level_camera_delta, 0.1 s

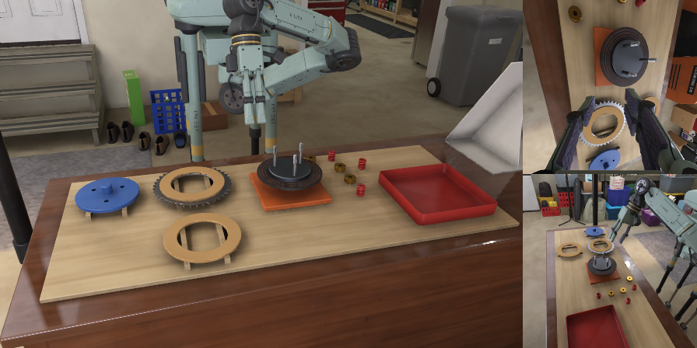R -18 362 889, 9 92 -39, 22 -40 -89, 46. Base. Camera 520, 0 50 87, 100 -1 0

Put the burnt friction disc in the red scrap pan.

R543505503491500497500 B500500500
